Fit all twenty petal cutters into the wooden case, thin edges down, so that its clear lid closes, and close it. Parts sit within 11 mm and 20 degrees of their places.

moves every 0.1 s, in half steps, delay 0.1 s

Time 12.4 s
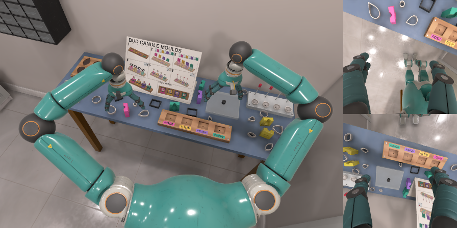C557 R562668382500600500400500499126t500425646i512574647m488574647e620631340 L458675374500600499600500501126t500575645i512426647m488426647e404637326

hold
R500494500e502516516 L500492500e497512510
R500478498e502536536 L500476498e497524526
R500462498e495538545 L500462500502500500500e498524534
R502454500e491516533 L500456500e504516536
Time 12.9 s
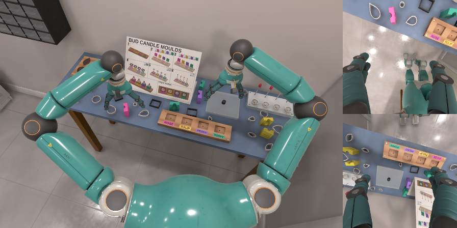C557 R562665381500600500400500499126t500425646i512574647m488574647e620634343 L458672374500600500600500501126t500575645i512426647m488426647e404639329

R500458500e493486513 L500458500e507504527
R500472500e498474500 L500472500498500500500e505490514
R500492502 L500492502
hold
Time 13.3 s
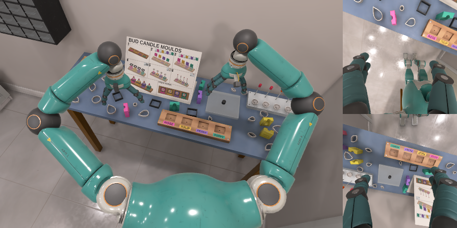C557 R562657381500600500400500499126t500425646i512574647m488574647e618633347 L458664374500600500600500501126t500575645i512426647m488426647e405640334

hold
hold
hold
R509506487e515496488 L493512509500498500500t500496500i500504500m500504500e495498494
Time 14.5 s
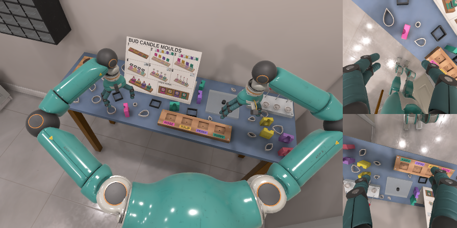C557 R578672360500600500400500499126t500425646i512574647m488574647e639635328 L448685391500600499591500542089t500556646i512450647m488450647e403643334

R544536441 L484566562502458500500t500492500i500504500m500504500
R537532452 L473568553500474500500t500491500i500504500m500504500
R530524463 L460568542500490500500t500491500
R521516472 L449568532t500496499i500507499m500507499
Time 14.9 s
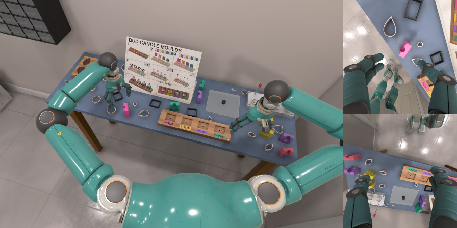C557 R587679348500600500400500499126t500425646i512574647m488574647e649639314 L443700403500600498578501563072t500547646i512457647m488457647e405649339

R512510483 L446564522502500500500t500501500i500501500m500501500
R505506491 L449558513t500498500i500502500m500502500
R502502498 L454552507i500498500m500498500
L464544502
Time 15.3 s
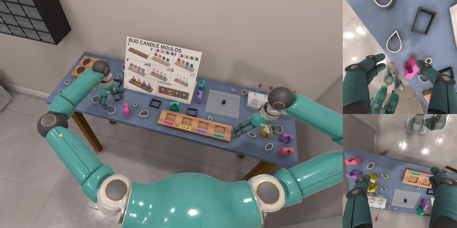C557 R590681345500600500400500499126t500425646i512574647m488574647e652640308 L432714407501600499578500563066t500544646i512461647m488461647e404655339

L472538501
L484530500
L492522499
L498512500
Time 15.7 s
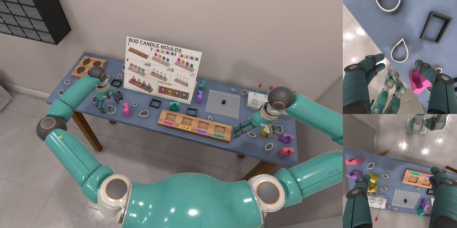C557 R590681345500600500400500499126t500425646i512574647m488574647e652640308 L427722407501600499578500563066t500542646i512459647m488459647e402658337

L500506500
L500504500
hold
hold
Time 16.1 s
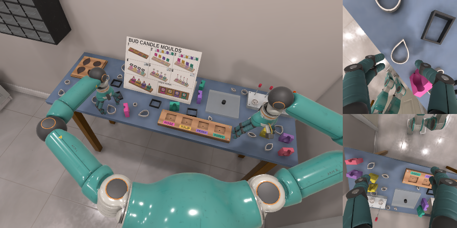C557 R590681345500600500400500499126t500425646i512574647m488574647e652640308 L427723407501600499578500563066t500542646i512459647m488459647e401659337

hold
L498512502t500495500i500505500m500505500
L497524506
L497528506500502500500t500495500i500505500m500505500
L496524504t500495500i500505500m500505500
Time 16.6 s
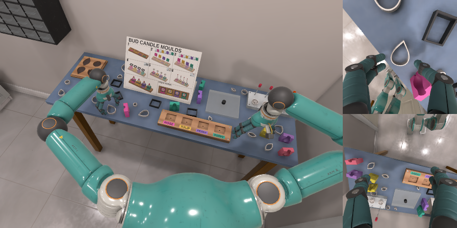C557 R590681345500600500400500499126t500425646i512574647m488574647e652640308 L426726408501600499578500563059t500539646i512462647m488462647e402660338

L498518502t500495500i500505500m500505500
L500512500t500495500i500505500m500505500
L500506500t500494500i500505500m500505500
Lt500494500i500505500m500505500
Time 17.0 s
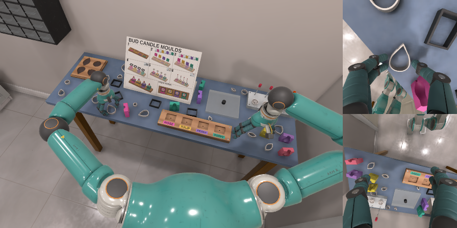C557 R590681345500600500400500499126t500425646i512574647m488574647e652640308 L426730408501600499578500562049t500533646i512467647m488467647e402662338

Lt500494500i500505500m500505500
Lt500499499i500505500m500501500
Lt500497499i500501500m500502500
Lt500493498i500503499m500504499
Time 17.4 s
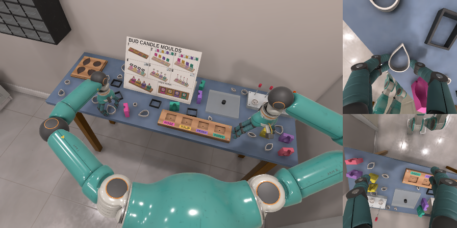C557 R590681345500600500400500499126t500425646i512574647m488574647e652640308 L426730408501600499578500562041t500530646i512471647m488470647e402662338

Lt500489497i500505498m500507498
Li500507498
L500498500
L500486500m500508499
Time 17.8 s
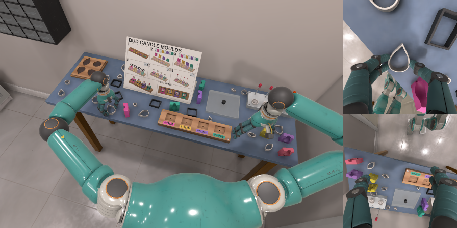C557 R590681345500600500400500499126t500425646i512574647m488574647e652640308 L426730408501600499578500562040t500528645i512471646m488471646e402662338

L500470500t500491498
L500460500
L500456498
L500460500
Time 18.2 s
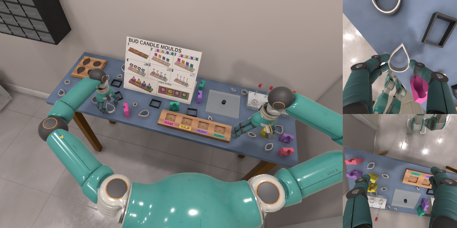C557 R590681345500600500400500499126t500425646i512574647m488574647e652640308 L426725408501600500578500562040t500528645i512472646m488471647e402660338

L502470500
L502484500
hold
hold
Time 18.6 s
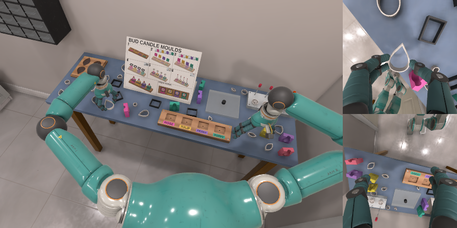C557 R590681345500600500400500499126t500425646i512574647m488574647e652640308 L426718408501600500578500562040t500528645i512472646m488471647e402658337

hold
B501501500
B502503499
L498502500 B504507497
B507511496
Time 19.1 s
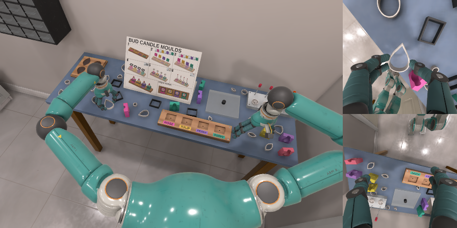C557 R589681345500600500400500499126t500425646i512574647m488574647e651640308 L426718409501600499578500562040t500528645i512472646m488471647e401657338

B509515495
B511519494
B513522492
B515524491
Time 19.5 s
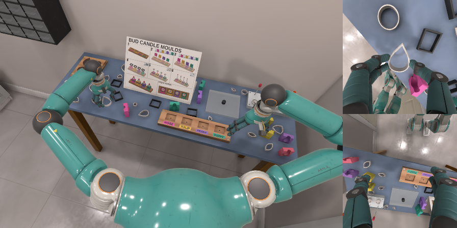C557 R583681348500600500400500500126t500425646i512574647m488574647e646640309 L421718414501600499579500561040t500528645i512472646m488471647e396658343

B517528490
B519530490
B520532489
B521534488
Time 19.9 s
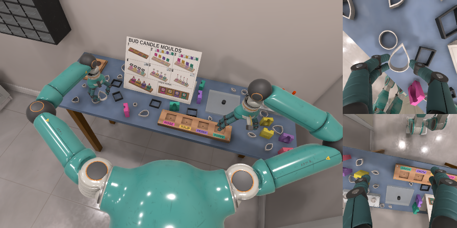C557 R574681354500600500400500503126t500425646i512574647m488574647e636640313 L413718425501600499581500559040t500528645i512472646m488471647e387658354

B522536487
B523537487
B523538487
B524538486
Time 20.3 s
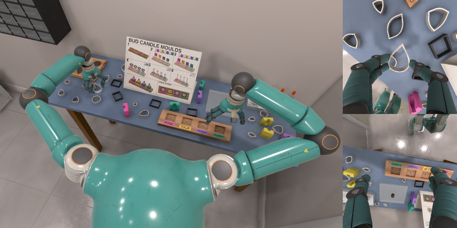C557 R561681361500600500400500507126t500425646i512574647m488574647e622640318 L404718438501600499583500555040t500528645i512472646m488471647e375658368

B524539486
B524539486
B523538487
B523537487
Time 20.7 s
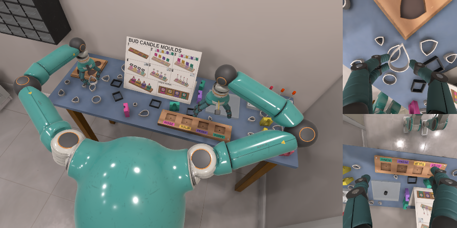C557 R549681370500600500401500511126t500425646i512574647m488574647e608640324 L395718453501600499585500552040t500528645i512472646m488471647e363658384

B522536488
B521534488
B520531489
B518529490
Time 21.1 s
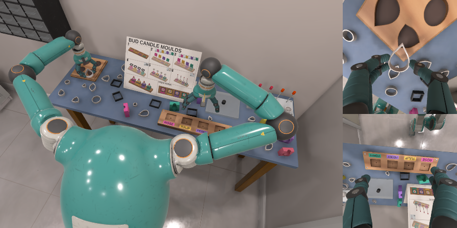C557 R537681378500600500401500515126t500425646i512574647m488574647e594640330 L387718467501600499587500549040t500528645i512472646m488471647e352658400

B516527490
B514524491
B513520493
B511517494
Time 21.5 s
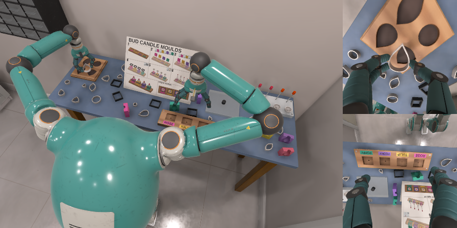C557 R530681384500600500402500518126t500425646i512574647m488574647e585640335 L381718478501600499589500546040t500528645i512472646m488471647e345658412

B508513495
B506510496
B504506498
hold
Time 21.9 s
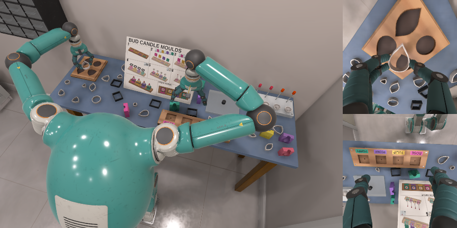C557 R526681387500600500402500519126t500425646i512574647m488574647e580640338 L379718483501600499589500545040t500528645i512472646m488471647e341658418

hold
hold
hold
hold
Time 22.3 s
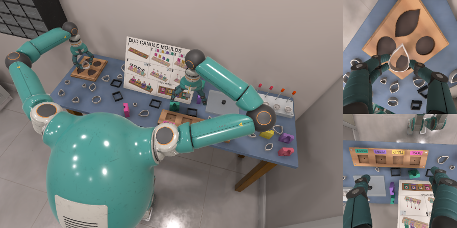C557 R526681387500600500402500519126t500425646i512574647m488574647e579640338 L379718483500600499589500545040t500528645i512472646m488471647e341658419

L492504501500492500500
L486506501500478500500
L484506502500452500500
L488504501500428500500
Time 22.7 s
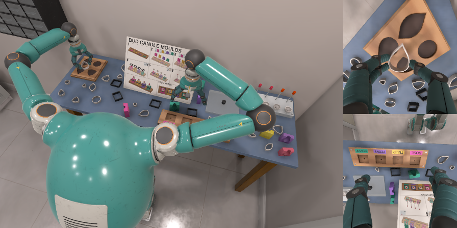C557 R526681387500600500402500519126t500425646i512574647m488574647e579640338 L377719483501600499584500555040t500528645i512472646m488471647e340658419

L490504501500408500500t500492499m500508498
L490504501500398500500
L488504499500392498500
L488506499500390498500
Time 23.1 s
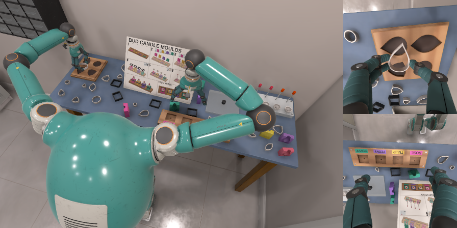C557 R526681387500600500402500519126t500425646i512574647m488574647e579640338 L375720483501600500529500596040t500529646i512472646m488471647e339658418

L490506501500392500500e496492498
L490504501498392500500
L490502501500392498500
L488504501500394500500
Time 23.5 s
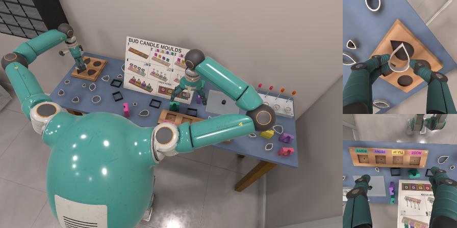C557 R526681387500600500402500519126t500425646i512574647m488574647e579640338 L372721483501600500452500587040t500529646i512472646m488471647e338657417

L490504501500402500500
L492504501500412500500
L490504501500426500500
L490506501500444500500
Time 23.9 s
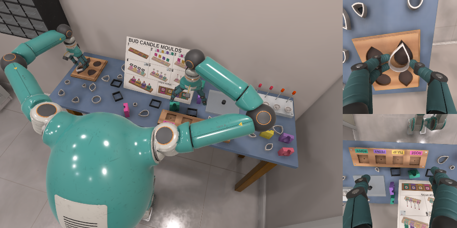C557 R526681387500600500402500519126t500425646i512574647m488574647e579640338 L370722484500600501407499536040t500529646i512472646m488471647e337657416

L494508499500466498500
L496512498500484498500
L498510500500494500500
hold
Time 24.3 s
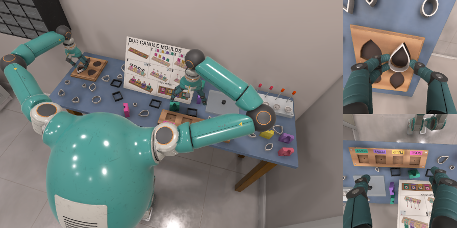C557 R526681387500600500402500519126t500425646i512574647m488574647e579640338 L369724484500600501401500514040t500529646i512472646m488471647e337658416

hold
L500500500500500500500
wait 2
L498502502
L494502503
L494502503
L496504500
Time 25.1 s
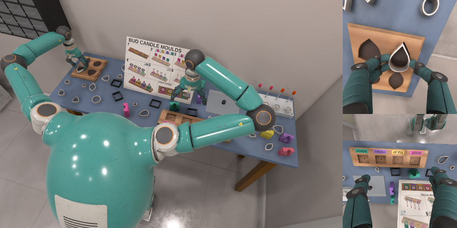C557 R526681387500600500402500519126t500425646i512574647m488574647e579640338 L368724484500600501401500514040t500529646i512472646m488471647e337658416

L498506500
L500506500
hold
L500502500
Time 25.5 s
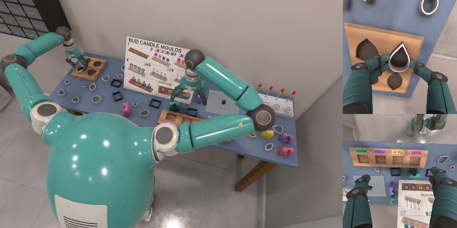C557 R526681387500600500402500519126t500425646i512574647m488574647e579640338 L368725484500600501401500514040t500529646i512472646m488471647e337659416

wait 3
L500502500t500495499i500503500m500504499
Lt500501500i500501500m500501500
Lt500502500i500498500m500498500
L500500500t500503500i500497500m500497500e502492502
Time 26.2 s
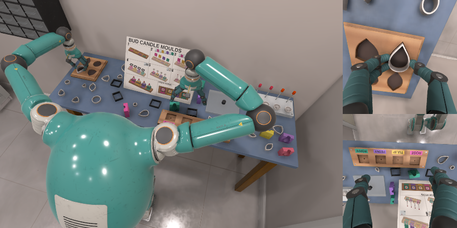C557 R526681387500600500402500519126t500425646i512574647m488574647e579640338 L368726484500600501401500514041t500529646i512471647m488471647e337659416

L500496500t500504500i500496500m500496500
L500492500t500509500i500492500m500493500
L502480496t500511500i500490500m500490500
L507468487500502500500m500492500
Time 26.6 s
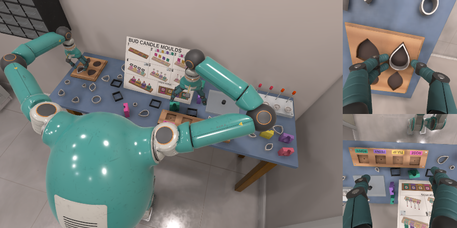C557 R526681387500600500402500519126t500425646i512574647m488574647e579640338 L368725484500600501401500514050t500534646i512467647m488467647e337657416

L521472466500508500500
L534486444500514500500
L548494421500530500500
L556498404500546500500i500499500
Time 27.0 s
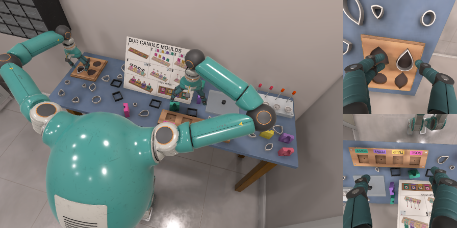C557 R526681387500600500402500519126t500425646i512574647m488574647e579640338 L372720477500600501402500519066t500542646i512460646m488459647e334655413

L563500391498558500500
L566500386498562500500
L565502389498560500500
L559502395498556500500
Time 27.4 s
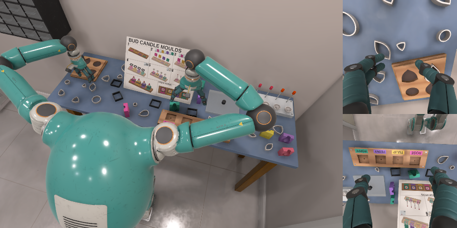C557 R526681387500600500402500519126t500425646i512574647m488574647e579640338 L385719455500600501417499556066t500542646i512459646m488459647e328652406

L554502406498550500500
L548504419498542500500e507490505
L541506433498528498500e511492509
L535508446500516498500
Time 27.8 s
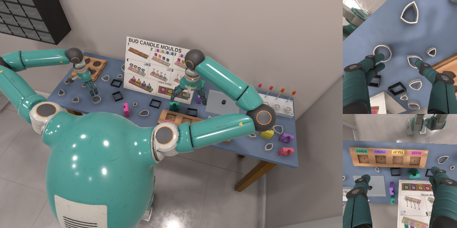C557 R526681387500600500402500519126t500425646i512574647m488574647e579640338 L397720434500600501443499582066t500542646i512459646m488459647e328651406

L521514468500508500500
L508520485
L504516496
L502508498
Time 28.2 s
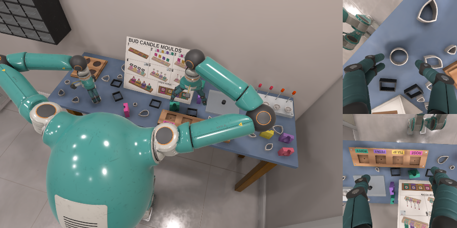C557 R526681387500600500402500519126t500425646i512574647m488574647e579640338 L402723426500600501450499586066t500542646i512459646m488459647e330652408

hold
L498502500
hold
hold
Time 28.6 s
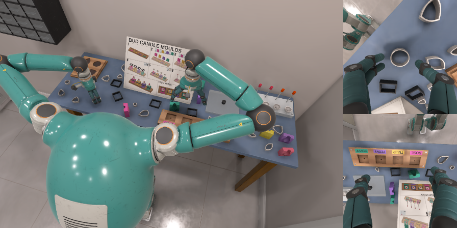C557 R526681387500600500402500519126t500425646i512574647m488574647e579640338 L402724426501600501450500586066t500542646i512459646m488459647e330652408

hold
L498510500t500495499i500505500m500505500
L496520502
L498524502t500495500i500505500m500505500
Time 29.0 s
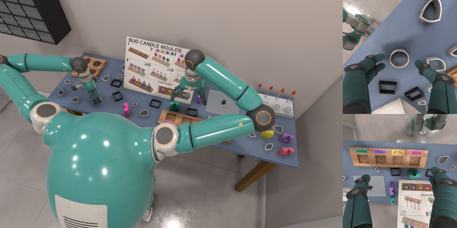C557 R526681387500600500402500519126t500425646i512574647m488574647e579640338 L402725426501600501449500586062t500540646i512461646m488461647e330652408

L498522500t500495500i500505500m500505500
L500516500t500495500i500505500m500505500
L500510500t500495500i500505500m500505500
Lt500495500i500505500m500505500
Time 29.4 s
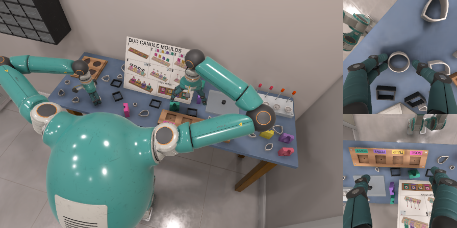C557 R526681387500600500402500519126t500425646i512574647m488574647e579640338 L402729426501600501449500586051t500534645i512467647m488466647e330654409

L500502500t500495500i500505500m500505500
Lt500495500i500505500m500505500
Lt500501500i500505500m500501500
Lt500499500i500501500m500501500
Lt500495499i500502499m500504499
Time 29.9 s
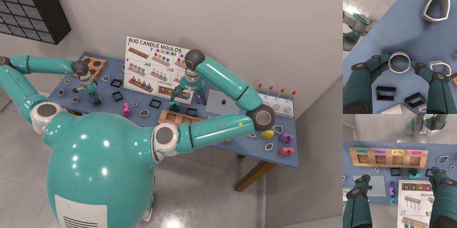C557 R526681387500600500402500519126t500425646i512574647m488574647e579640338 L402730426501600501449500586044t500532646i512472647m488470647e330655409

Lt500490498i500504499m500506499
Lt500489497i500506498m500507498
L500498500
L500482502t500491498i500507499m500508498
L498464504
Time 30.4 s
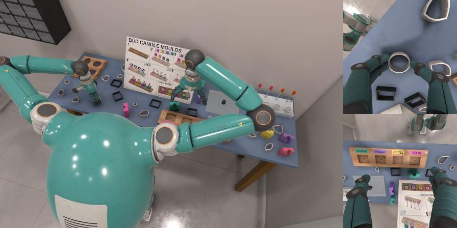C557 R526681387500600500402500519126t500425646i512574647m488574647e579640338 L402729426500600501449500586041t500529645i512472646m488470647e330655409

L496458517
L493462533
L490472561500502500500
L487484588500504500500
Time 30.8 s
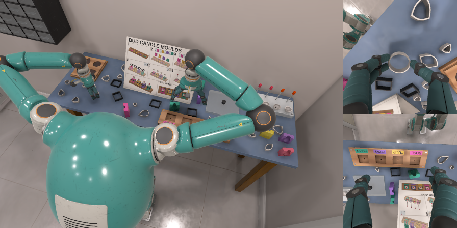C557 R526681387500600500402500519126t500425646i512574647m488574647e579640338 L400721432501600501450500586041t500530645i512472647m488470647e330652408

L483494608500506500500
L480496619500506500500e529504529
L481498623500506500500
L481498625502506500500
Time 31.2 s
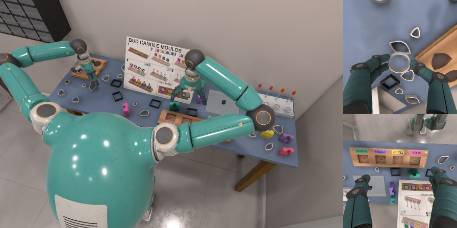C557 R526681387500600500402500519126t500425646i512574647m488574647e579641338 L397719455501600500453500588041t500530645i512472647m488470647e334653412

L481500623502506500500
L480500619502506500500
L483502606502506502500
L486504592502506502500
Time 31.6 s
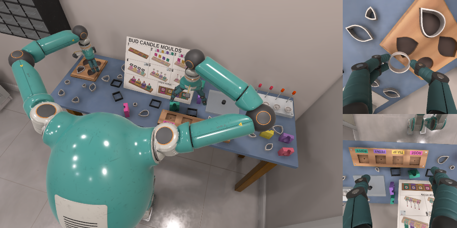C557 R526681387500600500402500519126t500425646i512574647m488574647e579641338 L392719481501600500457501590041t500530645i512472647m488470647e344657421

L490506573
L492510557
L496516535
L497520514
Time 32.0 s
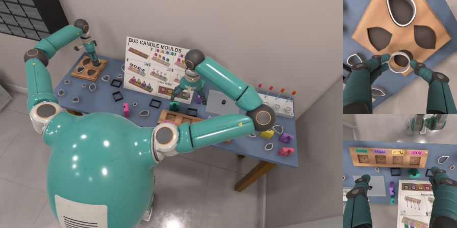C557 R526681387500600500402500519126t500425646i512574647m488574647e579641338 L390721495501600500459500591041t500530645i512472647m488470647e355660428

L498514504
L500508500
hold
L500502500
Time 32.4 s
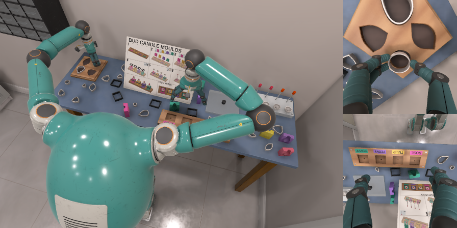C557 R526681387500600500402500519126t500425646i512574647m488574647e579641338 L390724496501600501459500591041t500530645i512472647m488470647e357662429

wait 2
L498500502
L496502504
L496502504
L498504502
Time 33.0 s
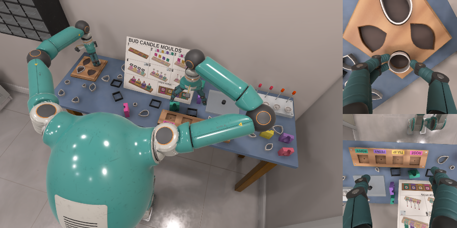C557 R526681387500600500402500519126t500425646i512574647m488574647e579641338 L389724497500600501459500591041t500530645i512472647m488470647e357662429

L500504502
L500504502
hold
L500502500
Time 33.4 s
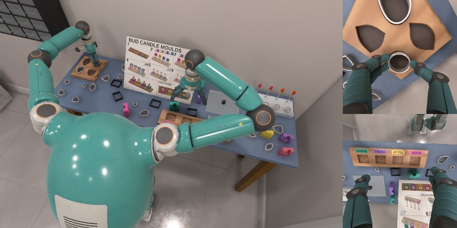C557 R526681387500600500402500519126t500425646i512574647m488574647e579641338 L389725497500600501459500591041t500530645i512472647m488470647e358663429

hold
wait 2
L500502500t500496499i500504499m500504499
Lt500499500i500501500m500501500
Lt500501500i500498500m500498500
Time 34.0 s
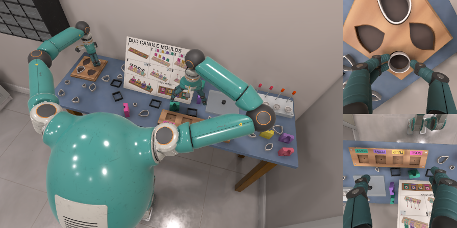C557 R526681387500600500402500519126t500425646i512574647m488574647e579641338 L389726497500600501459500591042t500530645i512472647m488470647e358663429

L500498500t500502500i500497500m500497500
L500496500t500504500i500496500m500496500
L500490498t500507500i500492500m500493500
L502472496i500494500m500496500
L505452491
